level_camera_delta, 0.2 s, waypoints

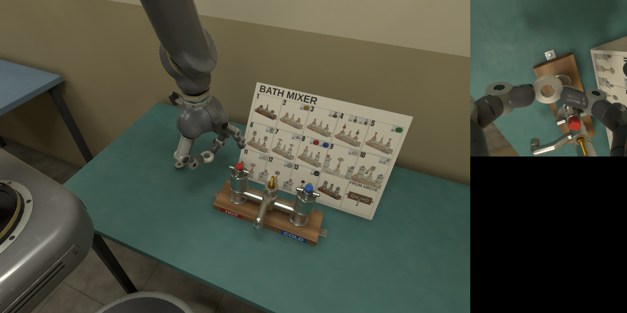R -65 484 494, 6 100 6, 72 -8 69, 27, tips 0 -27 158, 30 95 176, 0 23 160, -30 95 176. Camera 661, 1 70 71, 100 -1 0

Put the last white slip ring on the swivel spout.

R545484479500507500485t500506498i500501499m500490495r500500500
